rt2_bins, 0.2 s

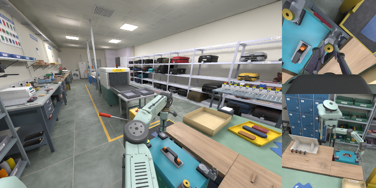R 817 292 88, 0 0 -100, 96 29 0, 25. Base. Head 37 17. Camera 230 57 536, 76 58 -29, 61 -80 0

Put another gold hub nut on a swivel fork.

0 129 129 113 128 128 128 222 128 128 128 128 128
